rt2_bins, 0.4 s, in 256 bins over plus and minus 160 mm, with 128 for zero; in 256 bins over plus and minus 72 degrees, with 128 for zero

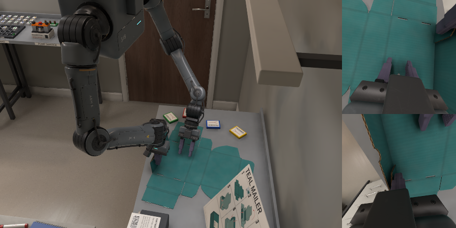R 209 -73 46, 0 0 -100, 100 2 0, 0. L 303 42 21, 0 -58 -81, -100 0 1, 40. Base. Camera 590 -1003 1169, -25 72 -64, 94 33 0

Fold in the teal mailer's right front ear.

0 136 118 168 128 128 128 255 128 128 128 128 128 128 147 128 128 128
